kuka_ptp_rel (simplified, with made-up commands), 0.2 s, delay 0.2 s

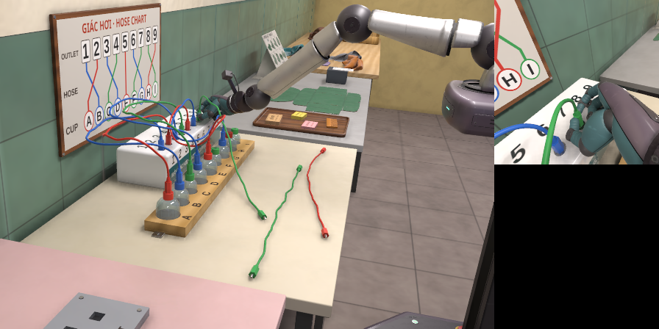R joints 9 87 0 46 41 -22 26, 870 -146 115, 76 22 -61, 37 -92 13, 2, tips 20 34 106, 19 57 107, 6 45 62, -10 44 56, -23 42 51. Torso joints 795. Base. Camera 368 1385 566, 19 -92 -35, -97 -23 6

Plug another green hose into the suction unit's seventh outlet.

PTP_REL {A1 -0.02, A2 0.53, A3 -0.03, A4 -0.60, A5 0.15, A6 0.06, A7 -0.12}
GRIP(0.0)
